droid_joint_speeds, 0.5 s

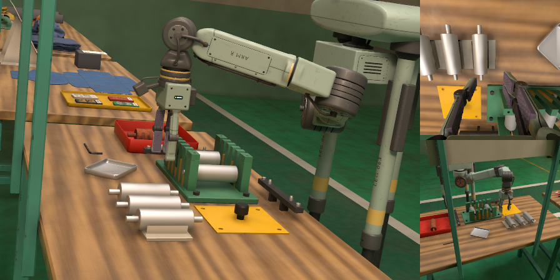R joints -68 105 79 90 74 101 -22, 721 189 119, 0 -1 -100, -5 -100 1, 53. Torso joints 617. Base. Camera 1220 1562 474, -39 -90 -22, -92 37 13

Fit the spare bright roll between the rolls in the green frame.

[0.07, -0.10, 0.16, -0.72, 0.21, -0.03, 0.68, 0.56, 0.001, 0.000, 0.000, 0.000]
